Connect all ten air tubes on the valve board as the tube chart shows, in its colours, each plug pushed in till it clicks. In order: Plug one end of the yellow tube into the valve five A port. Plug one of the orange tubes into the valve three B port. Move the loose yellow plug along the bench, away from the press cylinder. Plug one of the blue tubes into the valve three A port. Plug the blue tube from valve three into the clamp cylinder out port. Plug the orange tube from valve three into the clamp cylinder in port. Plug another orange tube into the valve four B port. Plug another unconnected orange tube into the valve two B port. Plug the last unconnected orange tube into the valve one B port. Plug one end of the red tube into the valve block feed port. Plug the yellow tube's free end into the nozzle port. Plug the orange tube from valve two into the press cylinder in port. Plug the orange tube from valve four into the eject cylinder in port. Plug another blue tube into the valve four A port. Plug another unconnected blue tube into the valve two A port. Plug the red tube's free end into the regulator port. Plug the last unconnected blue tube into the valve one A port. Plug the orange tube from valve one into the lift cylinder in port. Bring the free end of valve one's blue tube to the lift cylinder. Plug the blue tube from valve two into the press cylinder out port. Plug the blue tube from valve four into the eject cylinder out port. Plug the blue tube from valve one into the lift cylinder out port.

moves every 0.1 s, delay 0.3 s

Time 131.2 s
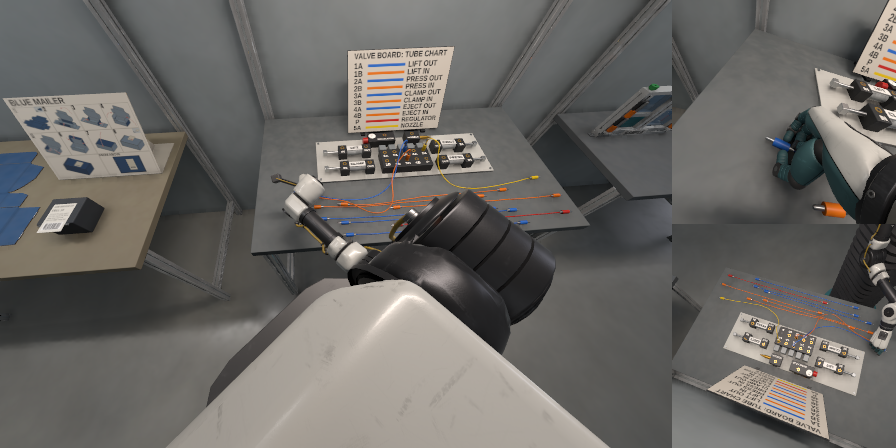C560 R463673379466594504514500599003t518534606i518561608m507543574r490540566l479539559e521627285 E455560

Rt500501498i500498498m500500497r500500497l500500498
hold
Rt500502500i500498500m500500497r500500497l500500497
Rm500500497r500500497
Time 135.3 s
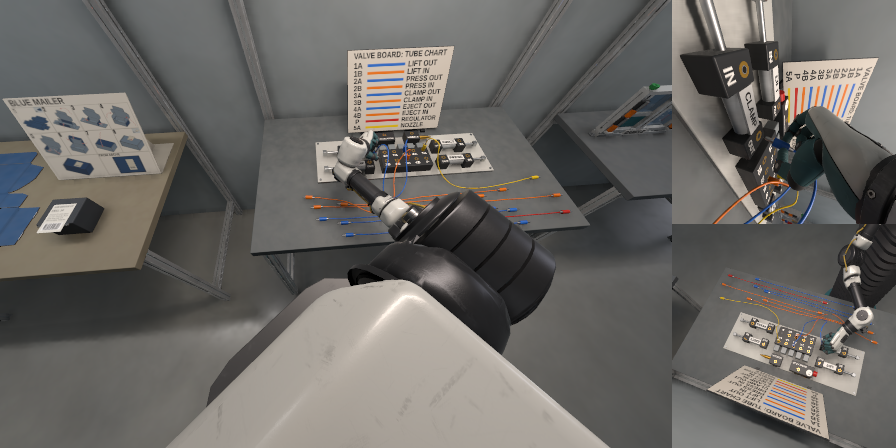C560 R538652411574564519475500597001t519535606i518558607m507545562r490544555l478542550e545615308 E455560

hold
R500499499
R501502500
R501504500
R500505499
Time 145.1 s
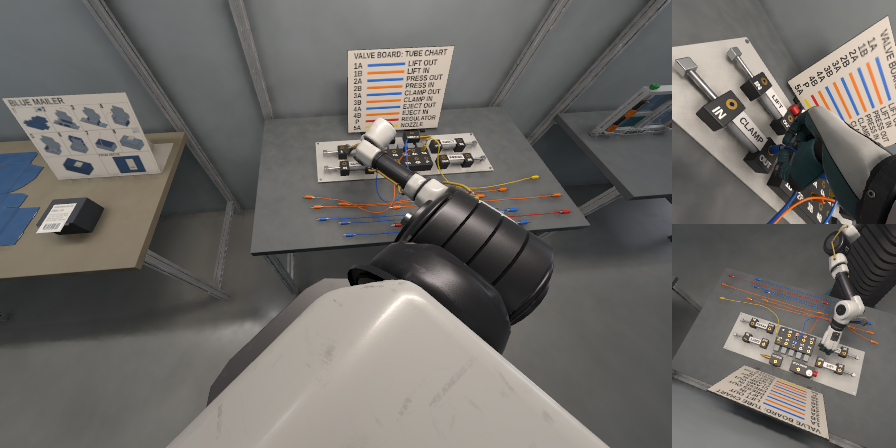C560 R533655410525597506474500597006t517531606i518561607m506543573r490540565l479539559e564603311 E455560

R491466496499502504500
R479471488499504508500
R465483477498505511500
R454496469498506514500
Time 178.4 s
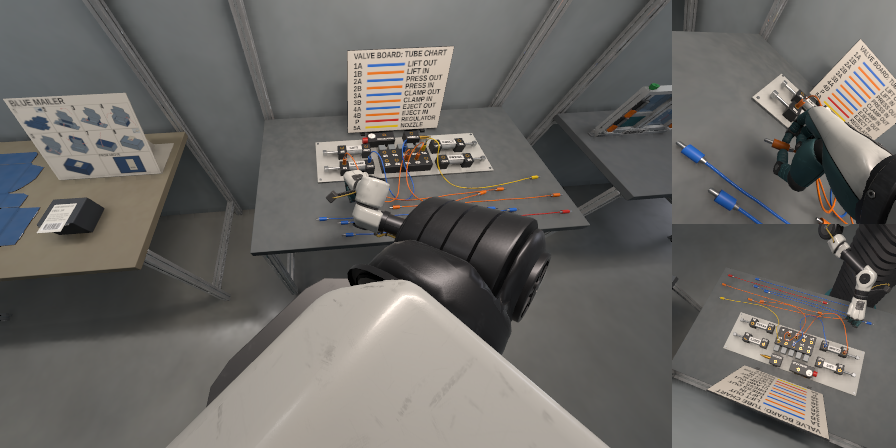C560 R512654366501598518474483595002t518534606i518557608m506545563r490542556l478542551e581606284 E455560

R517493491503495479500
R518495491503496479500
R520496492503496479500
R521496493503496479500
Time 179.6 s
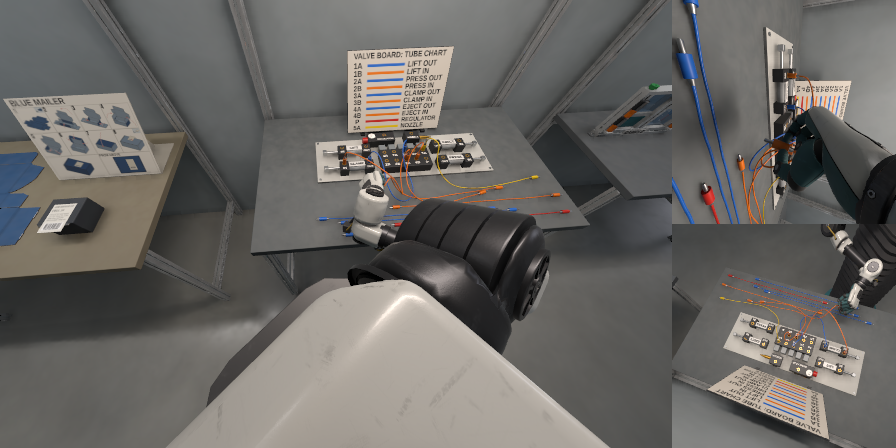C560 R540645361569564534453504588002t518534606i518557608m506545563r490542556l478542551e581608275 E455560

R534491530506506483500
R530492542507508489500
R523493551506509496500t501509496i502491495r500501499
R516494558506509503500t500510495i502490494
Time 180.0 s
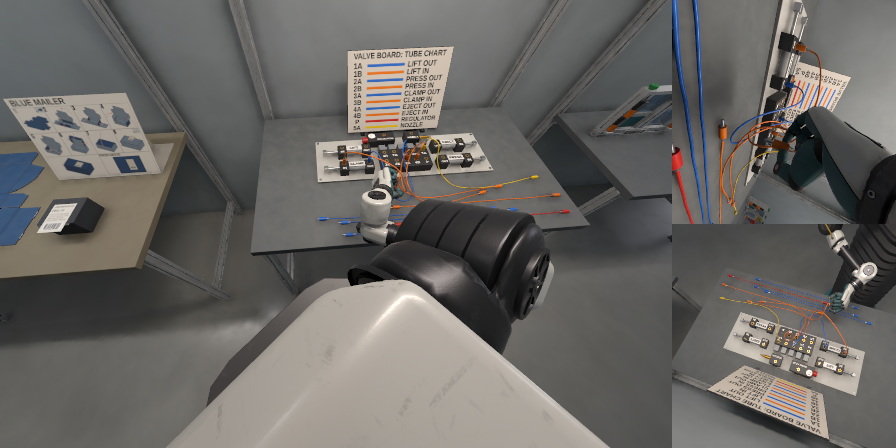C560 R554641367585540535458510590002t518534606i518557608m506545563r490542556l478542551e584604282 E455560

R510492560505508508500t501512494i503488493
R506489560504506510500t501513493
R504491557503504512500t502514493i503486492
R503498555501502515500t502515492i503485491
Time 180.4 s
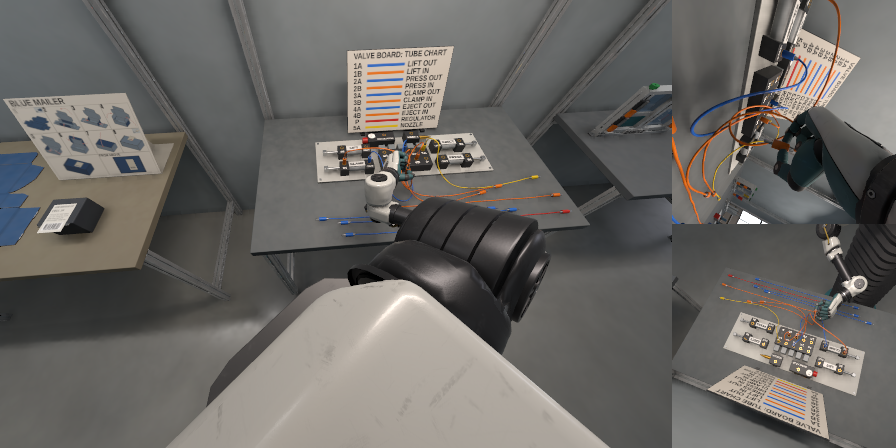C560 R563639386590534527470505595002t517534606i518557608m506545563r490543556l478542551e579602295 E455560

R501512546498500517500
R499526530495499516500t502516492
R498533514494499514500
R498529505496499511500
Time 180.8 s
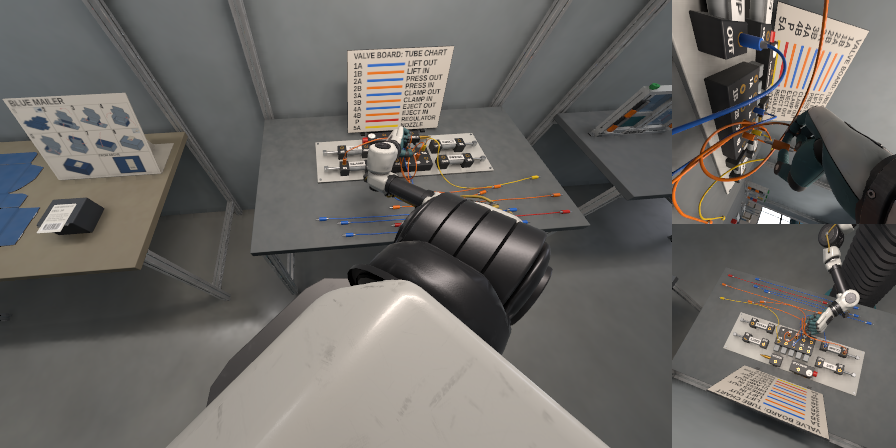C560 R566638408585548523475498597001t517534606i519557607m506545563r490543556l478542551e571602307 E455560

R498518502498499508500
R498509500t502514493i502487493
Rt502509495i501491495
Rt502507497i501493497
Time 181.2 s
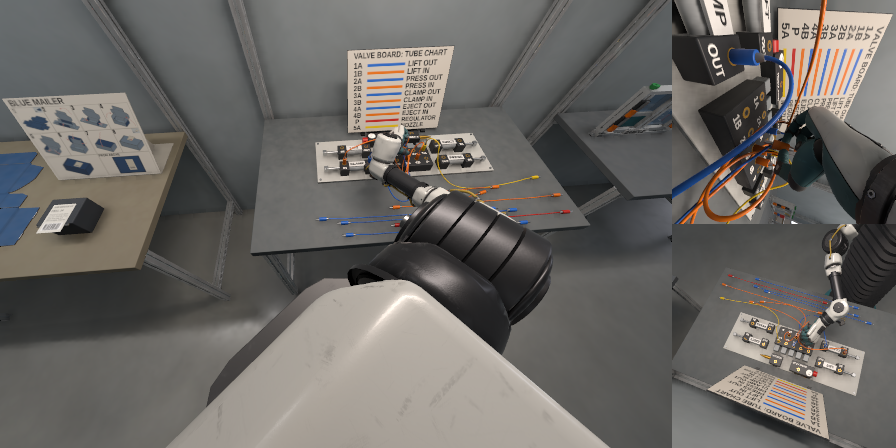C560 R565650414576563519475500597001t517534606i519557608m506545563r490543556l478542551e566604308 E455560

hold
hold
Ri501492496
hold
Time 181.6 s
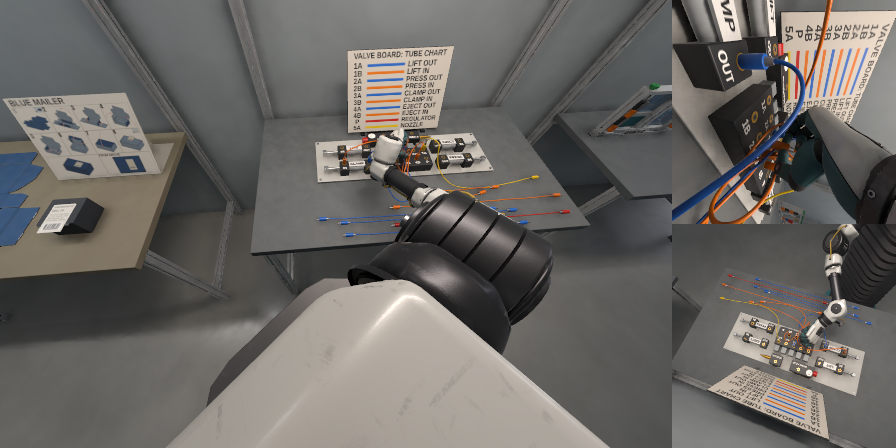C560 R565652414574564520475500597002t517534606i519557608m506545563r490543556l478542551e566604308 E455560

R500498498
hold
hold
hold
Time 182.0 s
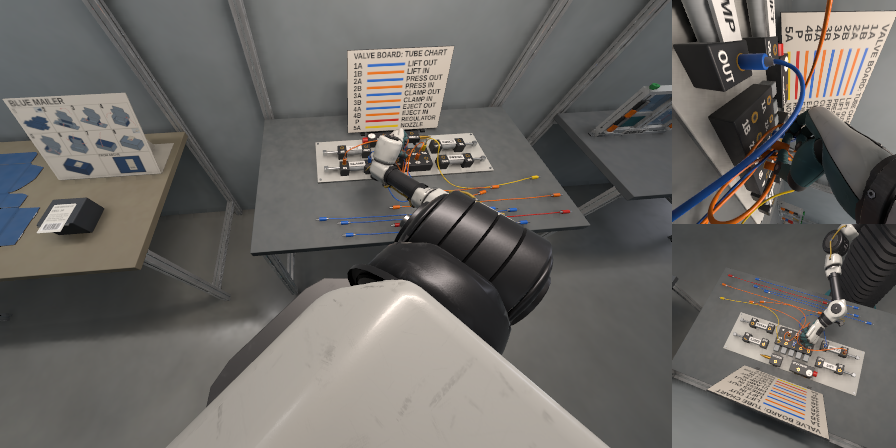C560 R565652414574564520474500597002t517534607i518557608m506545563r490543556l478542551e566604308 E455560

hold
hold
hold
hold
hold
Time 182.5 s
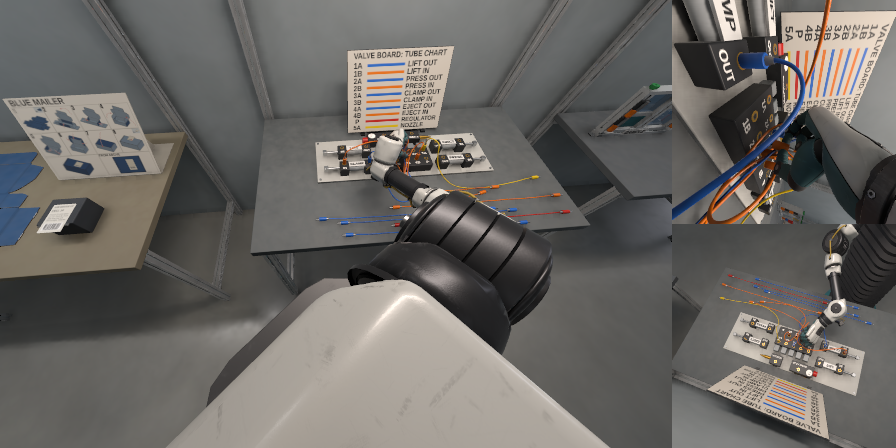C560 R565652414574564520474500597002t517534607i518557608m506545563r490543556l478542551e567604308 E455560

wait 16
R498491497
R497483494
R495472489501502500500
R493466484503503499500
R489464477504504499500t501509496i502491495
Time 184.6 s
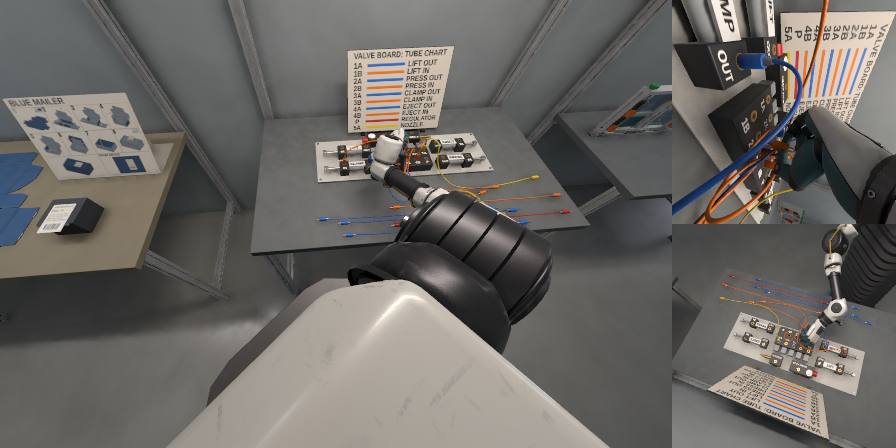C560 R565649413574564520474500597002t517534607i518557608m506545563r490543556l478542551e569603308 E455560

R487464470505505500500t501511495i502490494
R484469463506506500500t501512494i502488493
R482474459506507499500t502514493i503487492
R481480457506508499500t502515492i503486491
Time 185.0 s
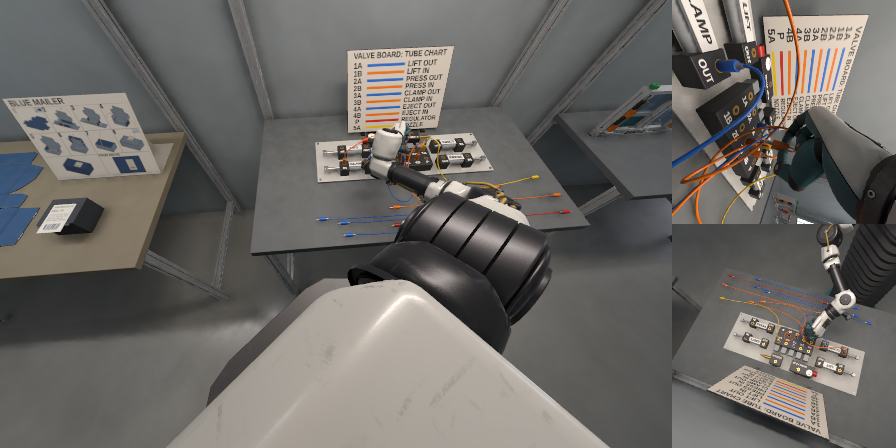C560 R561636405575563520479495598002t517534606i519557608m506545563r490543556l478542551e578594308 E455560

R481483456506508500500t503516491i503485490
R481487454506507500500
R480490453506507499500i503485491
R480492452506507499500
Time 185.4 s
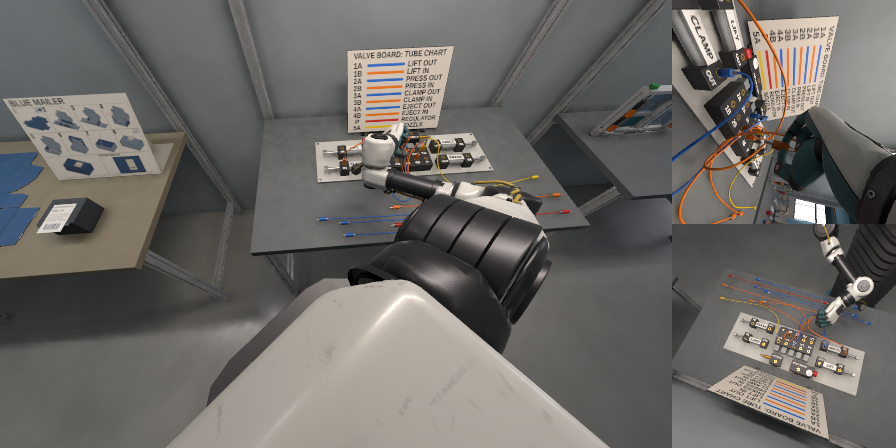C560 R555628389577561518487486598001t517534606i518556608m506545563r490543556l478542551e581594304 E455560

R480494453506507499500
R482495456505506499500
R484496461504505499500
R487496469
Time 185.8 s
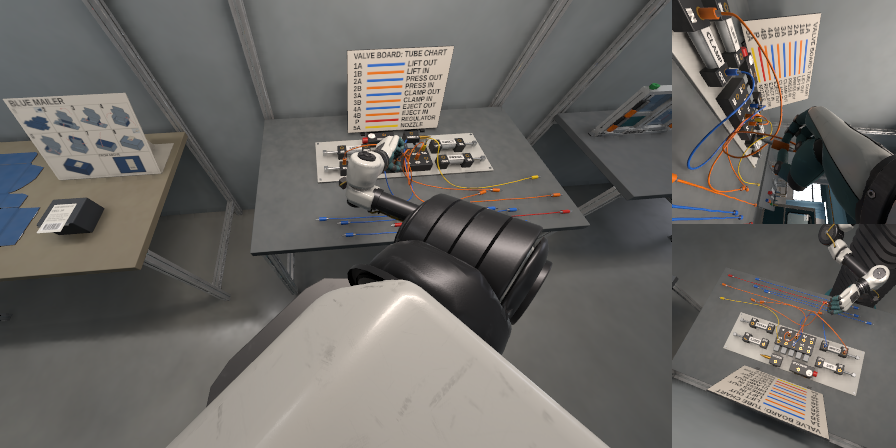C560 R547625371578560517495478597001t517534606i519556608m506545563r490543556l478542551e573609291 E455560

R490497477
R494498487500501500500
Rt502512494i502489494
Rt501508496i501493496
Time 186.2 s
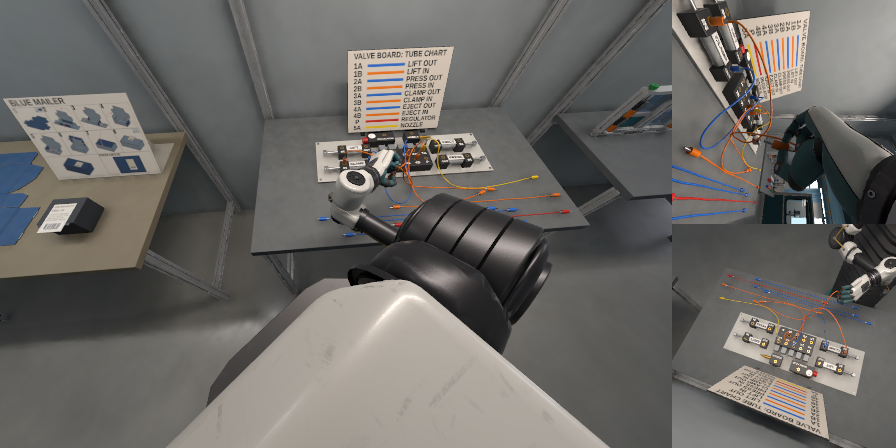C560 R543624359579559516499475597001t517534606i519556608m506545563r490543556l478542551e564619279 E455560

hold
R499499500i498492496
Ri500492496
hold
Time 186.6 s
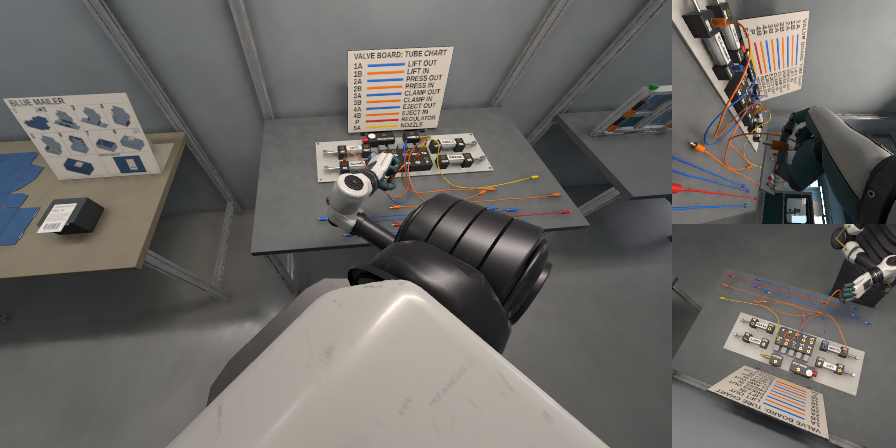C560 R542624357579559515500474597002t517534606i520557608m506545563r490543556l478542551e563620278 E455560

hold
hold
hold
R499495503
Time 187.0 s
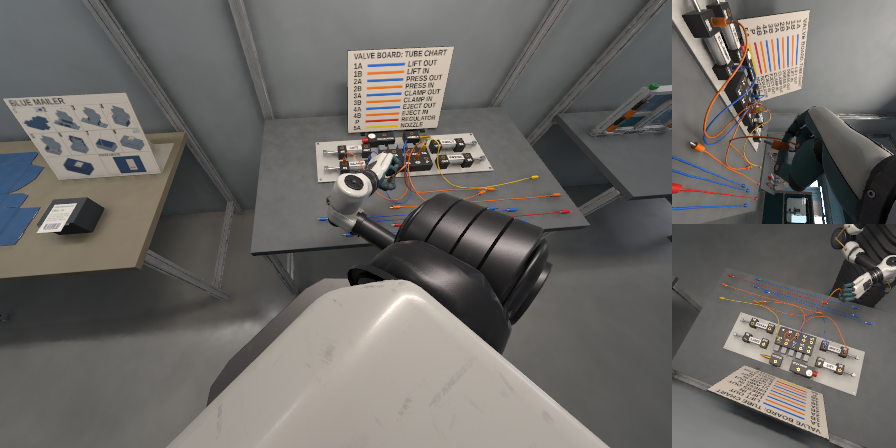C560 R542624357579559515500475597002t517534606i518557608m506545563r490543556l478542551e563620278 E455560

R500492509
R503493521499499500500
R506497533498497500500
R509501545496496500500
R510503551495495500500t502509496i502490495
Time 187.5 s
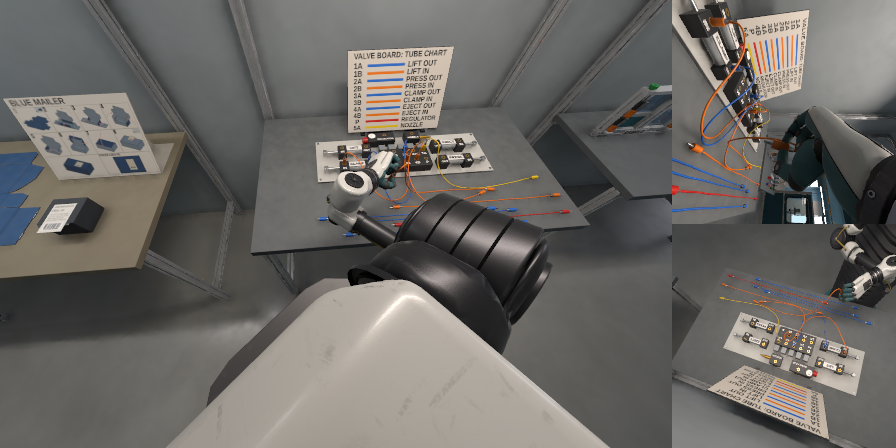C560 R543622360579559515500475597002t517534606i518557608m506545563r490543556l478542551e565618283 E455560

R513505554494494500500t502511495i502489494
R515506554494493500500t502513494i502488493
R518508552494493501500t502514493i503487492
R521510550494493501500t502516492i503485491
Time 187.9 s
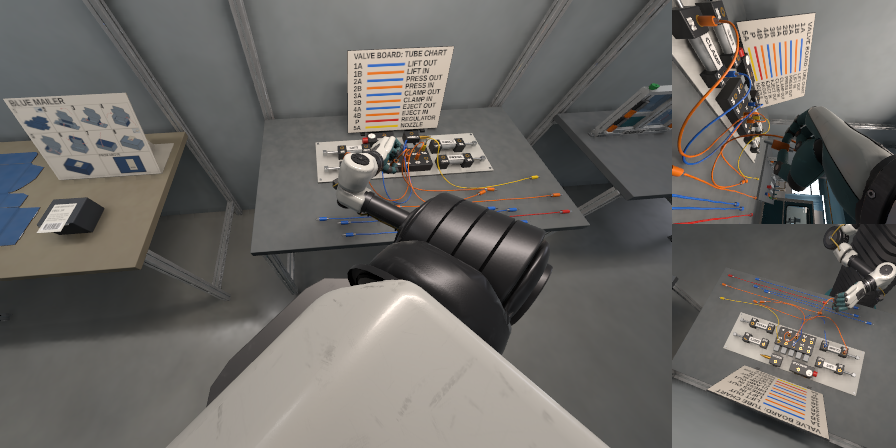C560 R547624377579560516495480598002t517534606i518557608m506545563r490543556l478542551e572607298 E455560

R525513548494492501500t502516491i503485490
R527517546493492501500
R526525538494493501500
R522534529495493500500
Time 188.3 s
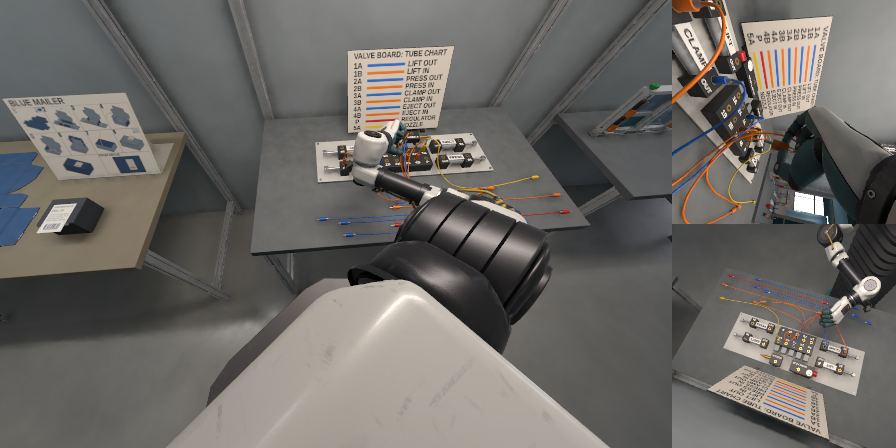C560 R555628397577561517487489599001t518535606i519557608m506545563r490543556l478542551e577596308 E455560

R513540518496494500500
R505540510496495500500
R499534505
R498526502499498500500
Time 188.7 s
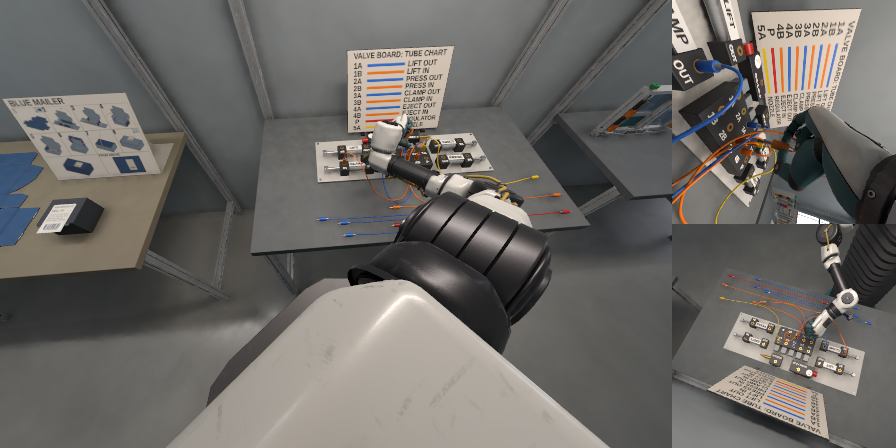C560 R565638411575563519478497598001t518535606i520557608m506545563r490543556l478542551e573598310 E455560

R498513500
Rt502512494i501488493
R499499499t502507497i501492496
R499498499500499500500i499492496
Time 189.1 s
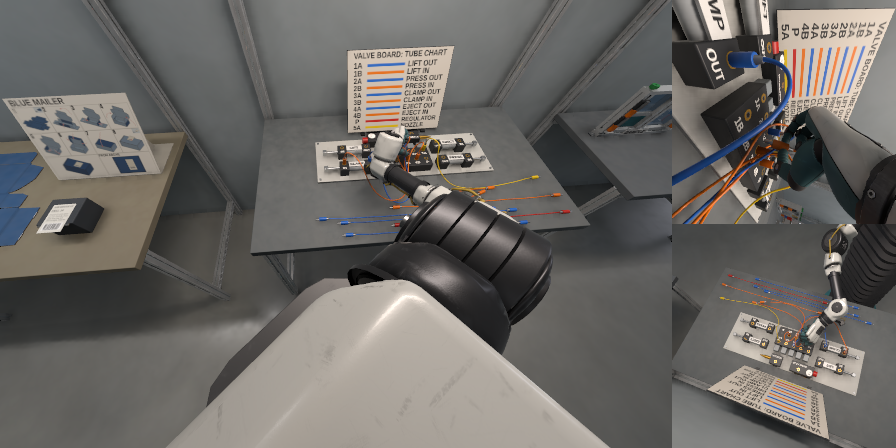C560 R565651414574564519475500597001t518535606i520557608m506545563r490543556l478542551e566604308 E455560

Rt502508496
hold
hold
hold
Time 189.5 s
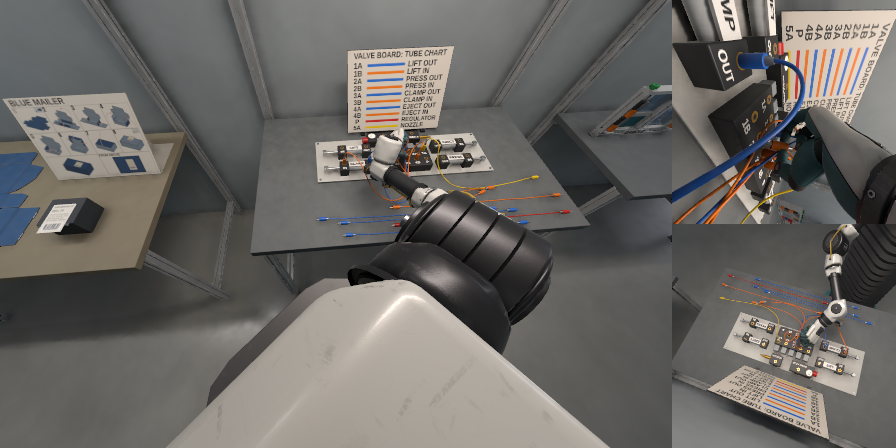C560 R565651414574564519474500597002t518534607i520557608m506545563r490543556l478542551e566604308 E455560

R500502502t502508496i501493496
R501504505t501507497
R500506504i500494497
R499504501t501506497
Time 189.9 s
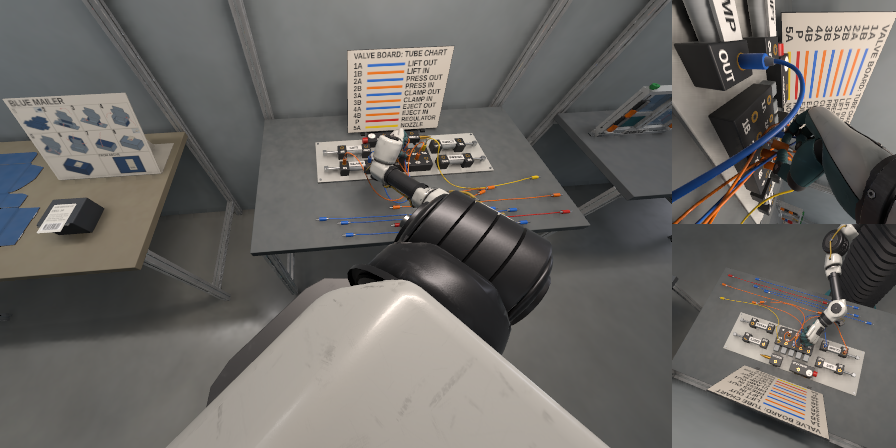C560 R565651414574564520474500597002t518534607i519557608m506545563r490543556l478542551e566604308 E455560

R497504497
R496502496
R494502495t501507497
R493503495t501508497i501492496
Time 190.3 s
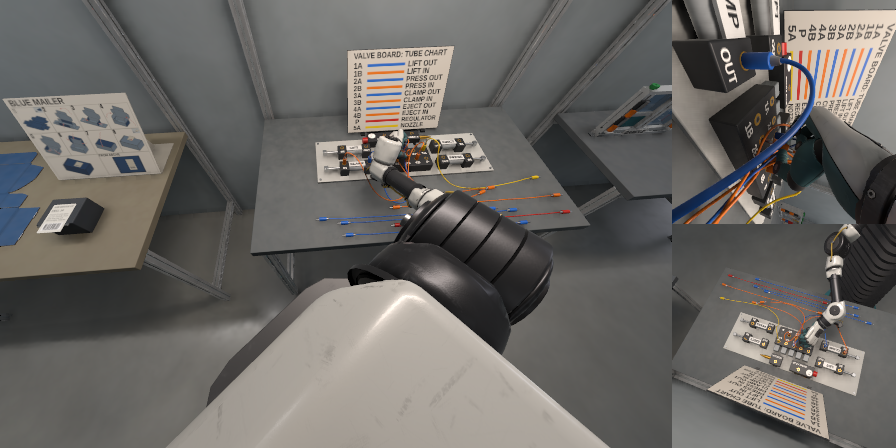C560 R565654415574564520474500597002t518534607i518557609m506545563r490543556l478542551e564606309 E455560

R491503495t502509496i502491495
R491503495t502510496i502490495
R494505496t502511495i502489494
R497507497
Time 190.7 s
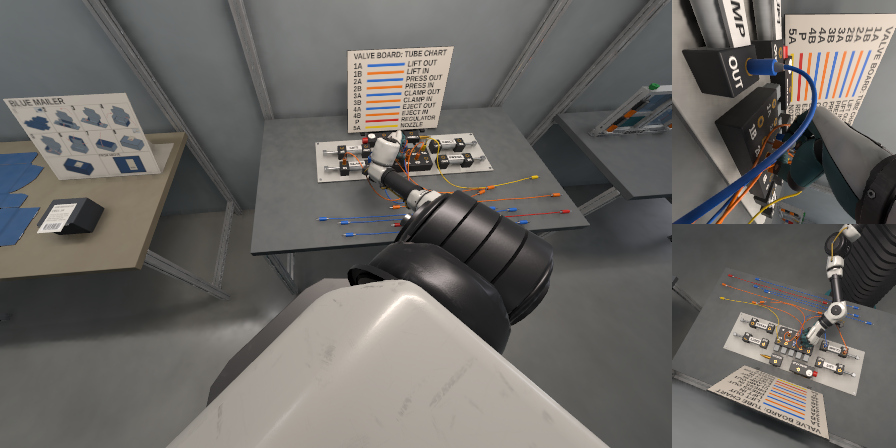C560 R563654415574564520474500597002t517534606i518557609m506545563r490543556l478542551e563607309 E455560

Rt501511495
hold
hold
hold
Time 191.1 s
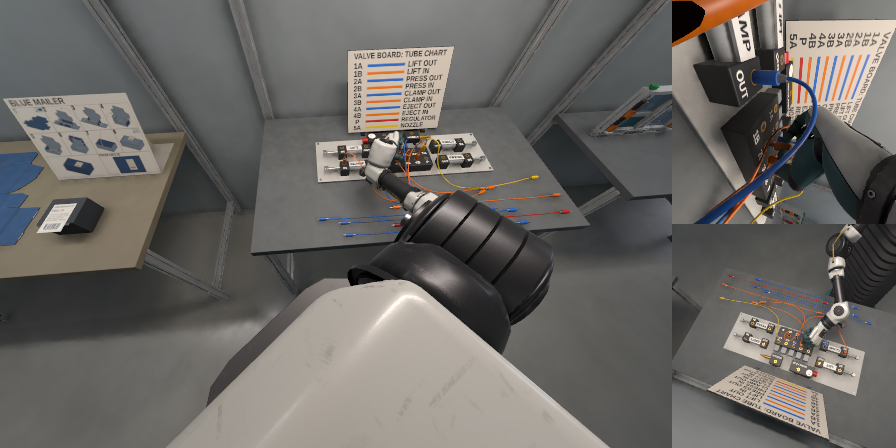C560 R561655414574564520474500597002t517534606i518557609m506545563r490543556l478542551e562608308 E455560

R500500498
R499496499
R500492499
R500490499t502510496i502490494
